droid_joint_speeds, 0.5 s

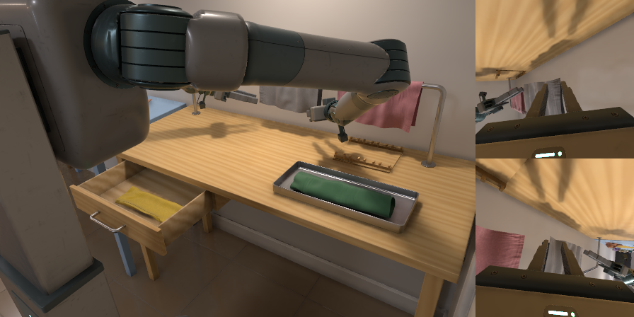R joints 76 35 -115 71 63 15 23, 832 -137 930, 64 67 -37, -72 69 0, 34. L joints 73 36 -107 70 -141 -11 -138, 838 138 941, 64 -68 -37, 73 69 0, 34. Torso joints 807. Base. Camera -278 -656 1419, 68 55 -48, 59 -80 -8

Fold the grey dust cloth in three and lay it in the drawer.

[0.00, -0.03, -0.02, -0.04, -0.01, 0.01, 0.03, 0.73, 0.00, -0.04, -0.01, -0.05, 0.00, -0.01, 0.01, 0.73, 0.000, 0.000, 0.000, 0.000]
